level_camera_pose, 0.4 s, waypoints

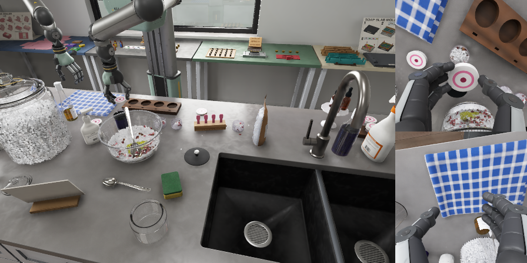R -707 540 1183, 0 100 0, 97 0 -26, 78, tips 0 -50 145, 23 46 147, 0 46 147, -23 47 147. L -402 567 1005, 1 100 -1, 97 -1 23, 53, tips 0 40 145, 23 -20 146, 0 -31 146, -23 -24 147. Base. Camera 1597, -2 62 79, 100 3 0
R323635546500600500597500474078t500500500i500500500m500500500r500500500 L399642501501600499597499523053t500500500i500500500m500500500r500500500 B500500500

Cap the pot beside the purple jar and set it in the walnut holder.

L398646504502600493597499524038t500466490i500517494m500518495r500520494
